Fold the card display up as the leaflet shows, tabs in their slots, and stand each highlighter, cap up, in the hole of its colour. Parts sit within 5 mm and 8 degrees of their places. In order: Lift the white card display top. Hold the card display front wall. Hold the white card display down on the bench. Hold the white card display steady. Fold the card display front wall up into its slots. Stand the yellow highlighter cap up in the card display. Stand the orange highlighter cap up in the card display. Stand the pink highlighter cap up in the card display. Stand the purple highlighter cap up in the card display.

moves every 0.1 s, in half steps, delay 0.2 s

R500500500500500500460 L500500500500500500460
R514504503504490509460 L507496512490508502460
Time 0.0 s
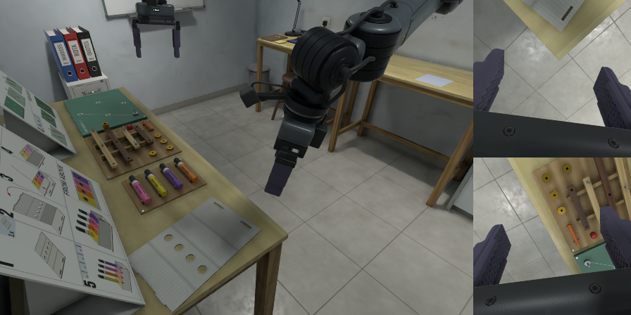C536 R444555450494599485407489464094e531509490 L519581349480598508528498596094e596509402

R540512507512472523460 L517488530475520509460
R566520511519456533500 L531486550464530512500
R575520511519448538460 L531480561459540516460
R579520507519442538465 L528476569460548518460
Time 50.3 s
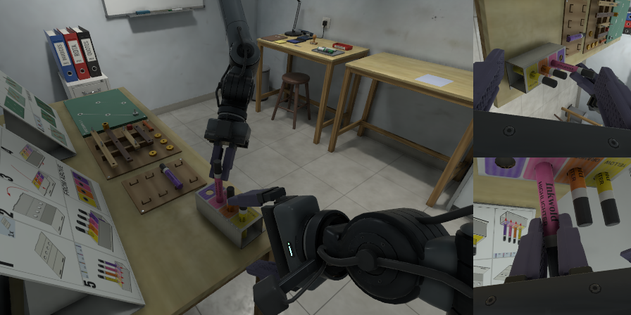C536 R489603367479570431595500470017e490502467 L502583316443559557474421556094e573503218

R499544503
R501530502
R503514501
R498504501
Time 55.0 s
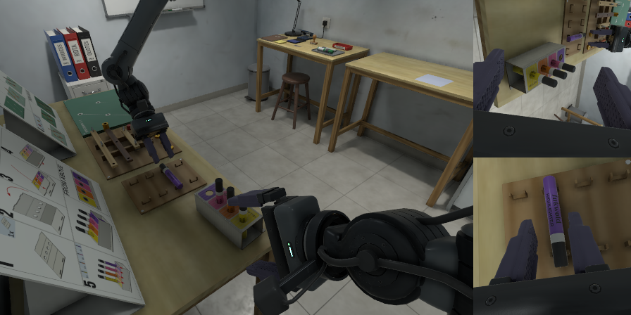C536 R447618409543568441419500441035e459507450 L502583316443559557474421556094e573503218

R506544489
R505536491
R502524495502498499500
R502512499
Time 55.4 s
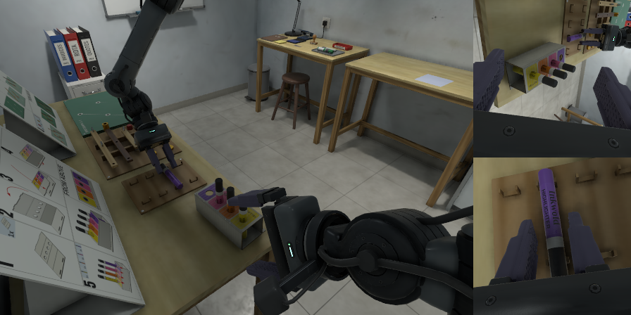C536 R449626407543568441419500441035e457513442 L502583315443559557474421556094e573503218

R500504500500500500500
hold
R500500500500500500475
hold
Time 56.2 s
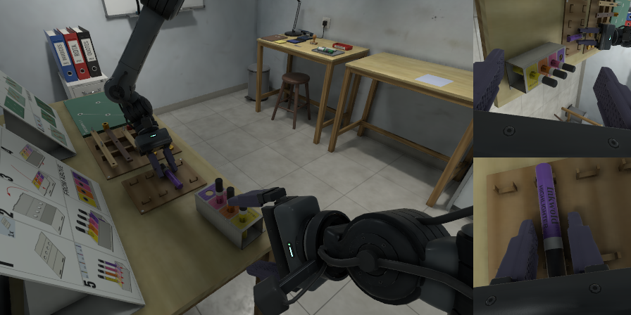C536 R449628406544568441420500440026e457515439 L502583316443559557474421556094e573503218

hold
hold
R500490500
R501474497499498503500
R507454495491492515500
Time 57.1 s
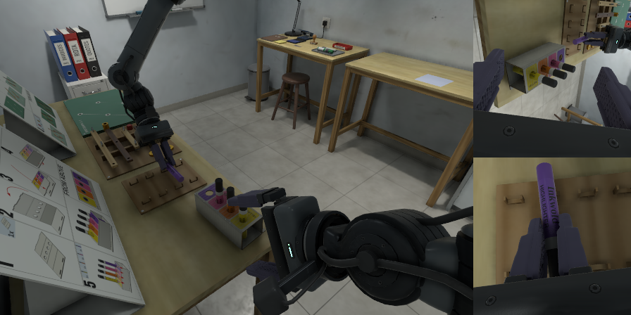C536 R451617405539570440427483433017e465501458 L502583316443559557474421556094e573503218

R544436457466448582500e506404548
R550442454471444589500e493416529
R554450453477442593500e492438517
R554462454484442594500e500468509
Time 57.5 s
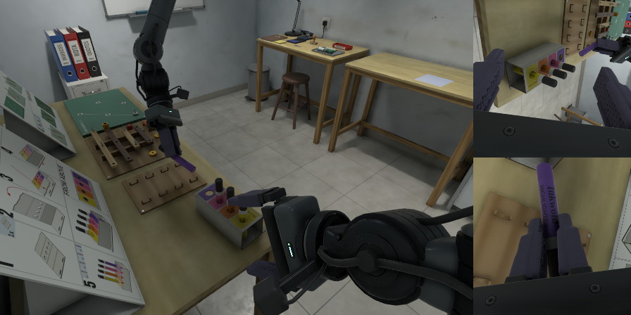C536 R460603396522572434480437425017e467481469 L502583316443559557474421556094e573503218

R554470454493442593500
R551478456500444590500
R544488457506446585500e525528502
R542498456511450576500e530544498
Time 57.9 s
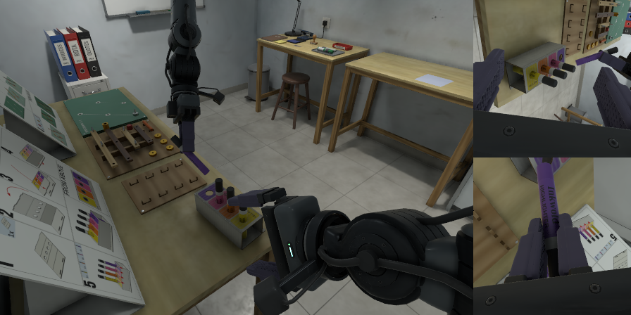C536 R472595386500573432557444440017e469478471 L502583316443559557474421556094e573503218

R535506454512456567500
R532512464511466550500 L500500500
R517512479508482527500
R503508492502494510500
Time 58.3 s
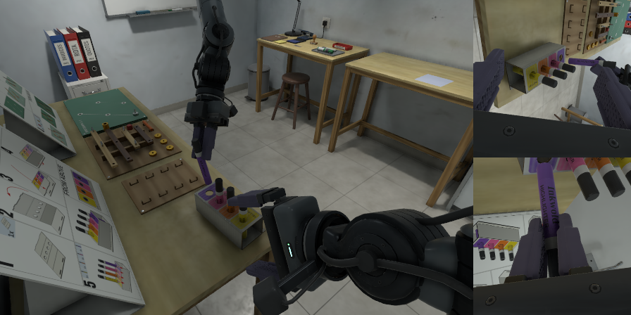C536 R481595376483574434593491466017e478489471 L502583316443559557474421556094e573503218

R501504497
R502504499501498502500
hold
hold
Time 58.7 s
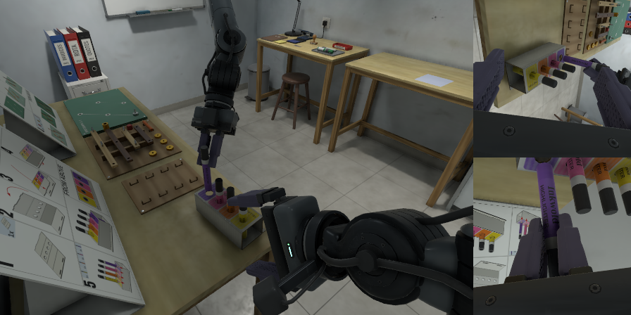C536 R482596374480573435596499470017e481491470 L502583316443559557474421556094e573503218

R500500500
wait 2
R500502500
R501506502
R501508502
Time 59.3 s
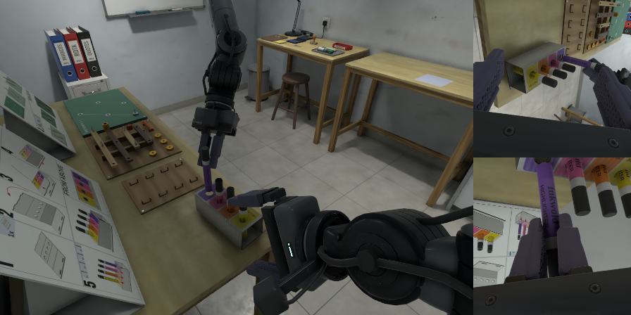C536 R482597374480574435596500471017e481491470 L502583316443559557474421556094e573503218

R500512500
R500518500
R500526500
R501540502
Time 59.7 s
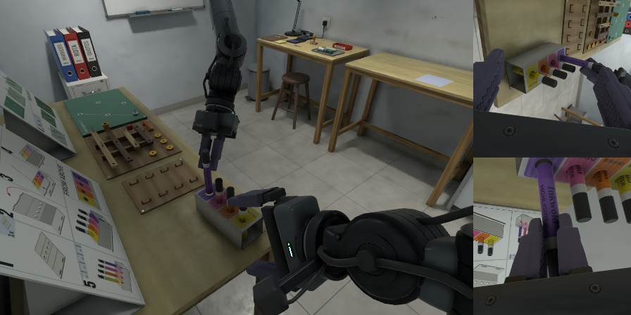C536 R482600374480573435596500471017e482493470 L502583316443559557474421556094e573503218

R500550500
R500550500
R500544500
R501530502
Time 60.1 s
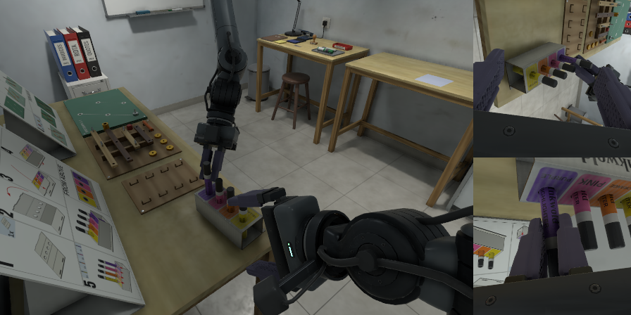C536 R482610374480573435596500471017e486500467 L502583315443559557474421556094e573503218

R500514500
hold
hold
R500502500500500500511
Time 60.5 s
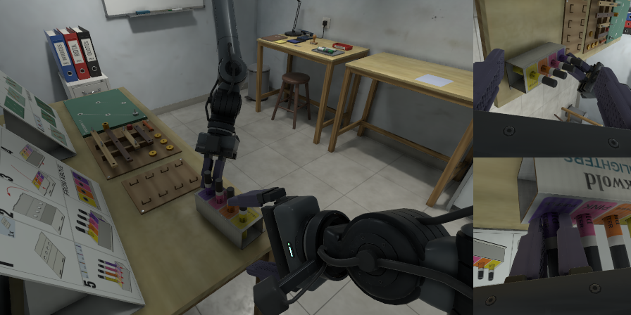C536 R482614374480573435596500471017e488503465 L502583316443559557474421556094e573503218

hold
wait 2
R500500500
hold
hold
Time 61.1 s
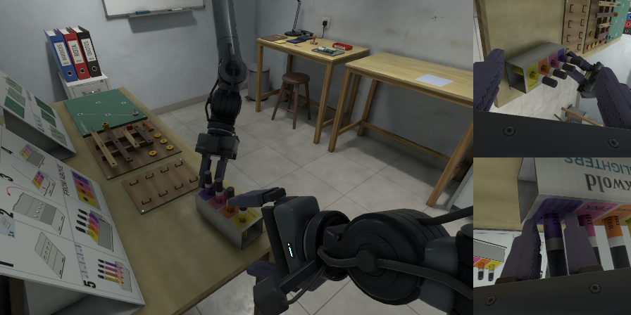C536 R482614374480573435596500471028e488503465 L502583316443559557474421556094e573503218

R503496507
R505490515
R507480530
R505470541500500500540
R504460553500500500540
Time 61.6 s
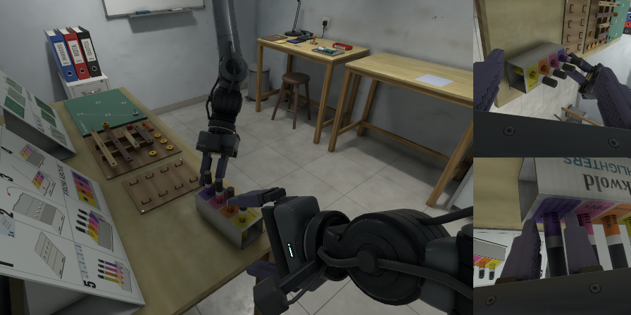C536 R483612377480573435596500471028e487500467 L502583315443559557474421556094e573503218

R500452559500500500540
R497448563500500500540
R495450559498500501540
R495462544498500501540
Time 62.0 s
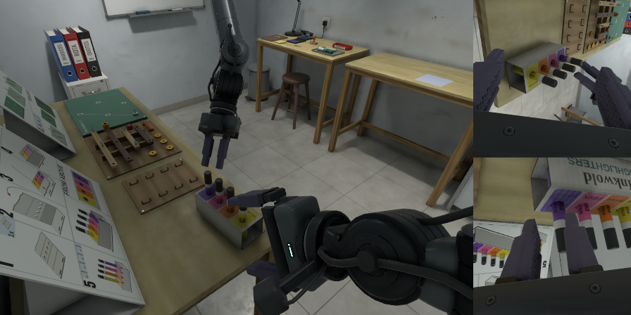C536 R483603389481574435596500471030e479486472 L502583316443559557474421556094e573503218

R497476528500500500540
R499488512500500500528
hold
hold
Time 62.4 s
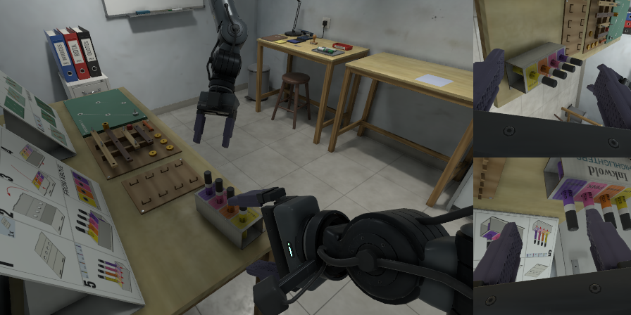C536 R482596398481574435596500471068e474479473 L502583316443559557474421556094e573503218

hold
hold
hold
hold
